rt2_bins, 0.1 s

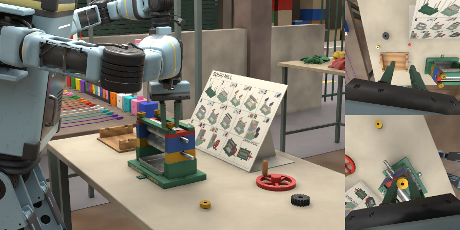R 424 -98 186, 0 0 -100, -99 -17 0, 27. L 400 361 319, 0 0 -100, 26 -96 0, 38. Base. Camera 421 -1522 544, 1 97 -23, 100 -1 -2

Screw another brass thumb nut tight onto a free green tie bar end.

0 128 128 128 128 128 127 165 128 128 128 128 128 128 167 128 128 128
